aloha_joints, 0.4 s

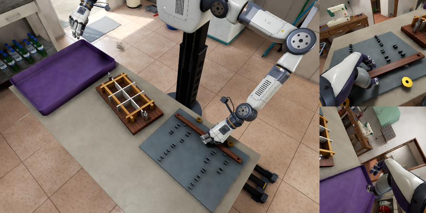R joints 43 98 -57 131 39 -26 30, 485 -365 286, 45 -15 -88, 79 53 31, 37, tips 15 21 124, 24 72 125, 6 73 125, -10 40 66, -21 39 60. L joints -5 85 -40 93 153 -15 -52, 410 450 41, -1 -41 -91, -100 3 0, 33, tips 15 -23 124, 24 -71 125, 6 -71 126, -10 -40 66, -22 -39 59. Torso joints 843. Base. Camera 907 588 905, -44 -40 -80, -66 75 -1
[-0.081, 1.481, -0.705, 1.624, 2.677, -0.263, -0.912, 0.34, 0.015, -0.023, 0.124, 0.024, -0.071, 0.125, 0.006, -0.071, 0.126, -0.010, -0.040, 0.066, -0.022, -0.039, 0.059, 0.747, 1.713, -1.001, 2.279, 0.678, -0.448, 0.531, 0.39, 0.015, 0.021, 0.124, 0.024, 0.072, 0.125, 0.006, 0.073, 0.125, -0.010, 0.040, 0.066, -0.021, 0.039, 0.060, 0.843, 0.000, 0.000, 0.000]

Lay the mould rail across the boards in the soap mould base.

[-0.318, 1.427, -0.412, 1.617, 2.448, -0.295, -0.734, 0.34, 0.015, -0.023, 0.124, 0.024, -0.071, 0.125, 0.006, -0.071, 0.125, -0.010, -0.040, 0.066, -0.021, -0.039, 0.059, 0.748, 1.712, -1.001, 2.279, 0.678, -0.449, 0.532, 0.39, 0.014, 0.021, 0.124, 0.024, 0.073, 0.125, 0.006, 0.072, 0.125, -0.010, 0.040, 0.066, -0.021, 0.039, 0.059, 0.843, 0.000, 0.000, 0.000]
